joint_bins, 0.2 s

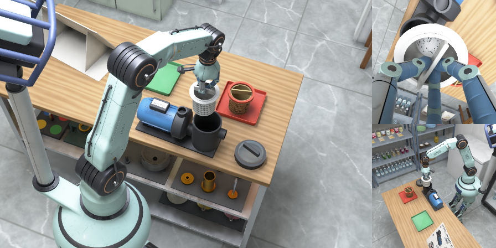R joints 12 17 97 1 62 -24, 472 -99 301, 0 0 -100, 98 20 0, 2, tips 0 -13 146, 5 4 146, -6 4 145. Torso joints 316. Base. Camera -503 -555 1625, 50 27 -82, 50 -86 2

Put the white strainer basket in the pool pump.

139 128 137 130 119 125 3 128 128 128 128 128 128 128 128 128 128 128 128 128
